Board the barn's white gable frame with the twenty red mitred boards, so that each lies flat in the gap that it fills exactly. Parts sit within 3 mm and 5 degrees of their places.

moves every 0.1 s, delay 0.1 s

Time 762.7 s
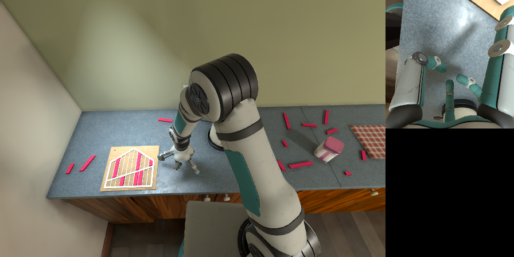C553 R493712354499600500533500594027t500478633i613464629m513517633r488517632l391465633e518556316

R564499498500469499500
R565499499500469499500
R565500501500469499500l496499496
R565499503500470499500
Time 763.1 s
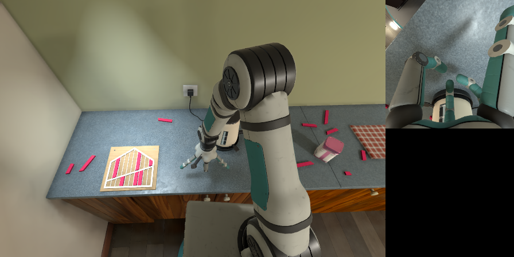C553 R521712353499600500487500599027t500478633i613464629m513517633r488517632l392465633e533554319

R565499505501470499500
R565499507500470499500
R564499510500471499500
R564499514500472499500
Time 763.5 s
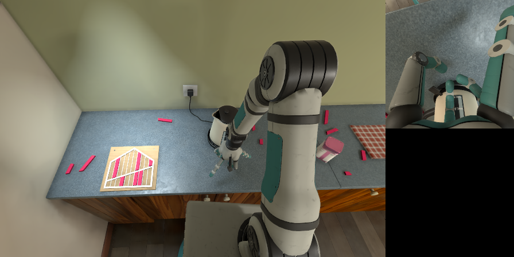C553 R548712356499600500446500584027t500478633i613464629m513517633r488517632l392465633e550554320

R563500519500473499500
R561500524500474499500
R557500530500475499500
R553501537500476499500
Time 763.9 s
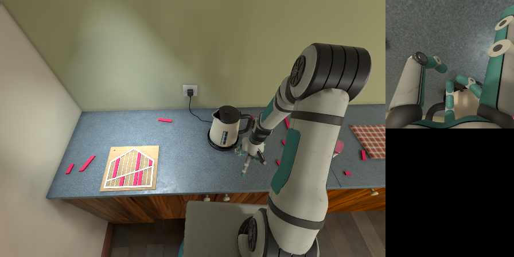C553 R574712365499600500418500557027t500478633i613464629m513517633r488517632l392465633e564558322

R547504544500478499500
R539508547501480500500
R528515543501484500500
R518520535501488499500
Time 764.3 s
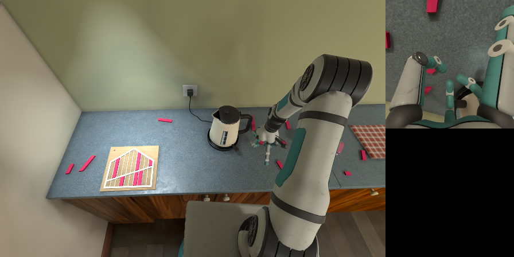C553 R593715384499600500404499528027t500478633i613464629m513517633r488517632l392465633e573571330

R509519521501492499500
R503514509
R501507501
hold
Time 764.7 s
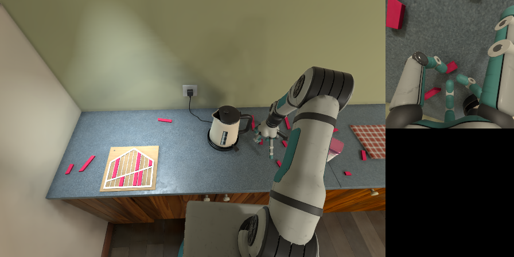C553 R597722391500600500402500518027t500478633i613464629m513517633r488517632l392465633e575578334

hold
hold
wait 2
R499499499
R498500499
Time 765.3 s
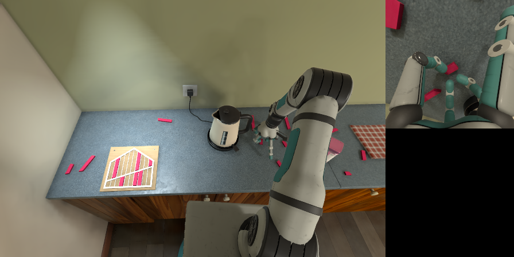C553 R597723392500600500402500519027t500478633i613464629m513517633r488517632l392465633e575578334

hold
hold
hold
R500503499
R499506499
